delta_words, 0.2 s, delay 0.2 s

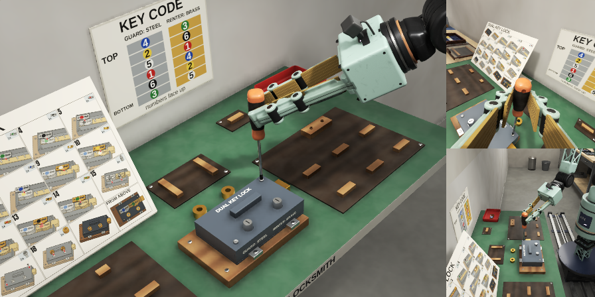R 35 524 836, -87 48 12, 12 -2 99, 32. Base. Camera 750, -5 59 81, 100 8 0

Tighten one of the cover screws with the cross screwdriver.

R left 1 down 3 near 4 tipnear 1 cw 18 close 17 B500500500
